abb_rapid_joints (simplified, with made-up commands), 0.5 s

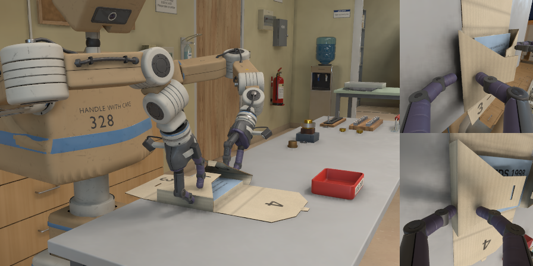R joints 105 34 -93 108 -62 16 80, 390 -97 39, 0 47 -88, 0 88 47, 29, tips 0 -23 146, 0 23 146. L joints 110 52 -116 117 -29 21 -108, 370 128 30, 0 -73 -69, 0 -69 73, 28, tips 0 22 145, 0 -23 147. Torso joints 384. Base. Camera 826 -891 338, -46 87 -19, 88 47 0
T_ROB_R: MoveAbsJ [104.8,34.2,-93.4,108.3,-61.6,16.1,80.3], v10, fine, tool0;
T_ROB_R: g_MoveTo 29.4;
T_ROB_R: Set_thumb [0.0,-23.4,145.7];
T_ROB_R: Set_index [0.0,22.6,146.3];
T_ROB_L: MoveAbsJ [109.5,52.5,-116.5,117.0,-29.5,21.1,-107.9], v10, fine, tool0;
T_ROB_L: g_MoveTo 28.0;
T_ROB_L: Set_thumb [0.0,21.9,145.4];
T_ROB_L: Set_index [0.0,-22.6,147.1];
Set_torso [384.2];
Set_base [0.0,0.0,0.0];

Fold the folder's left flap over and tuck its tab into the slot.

T_ROB_R: MoveAbsJ [105.0,33.5,-93.4,108.5,-61.8,15.5,81.0], v10, fine, tool0;
T_ROB_R: g_MoveTo 27.9;
T_ROB_R: Set_thumb [0.0,-21.9,145.3];
T_ROB_R: Set_index [0.0,22.7,146.2];
T_ROB_L: MoveAbsJ [113.4,45.9,-114.3,118.2,-34.4,18.1,-100.3], v60, fine, tool0;
T_ROB_L: g_MoveTo 30.3;
T_ROB_L: Set_thumb [0.0,23.3,146.0];
T_ROB_L: Set_index [0.0,-23.3,147.2];
Set_base [0.2,-0.1,0.0];
